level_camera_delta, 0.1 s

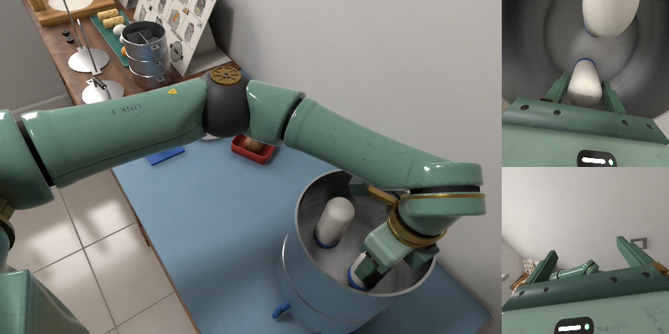R 206 62 -2, 47 7 88, 86 20 -48, 110. L 239 521 217, -1 100 0, 83 1 56, 59. Base. Camera 737, 5 79 61, 100 -6 0

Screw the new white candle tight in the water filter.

L500499499500500500464 B500500500
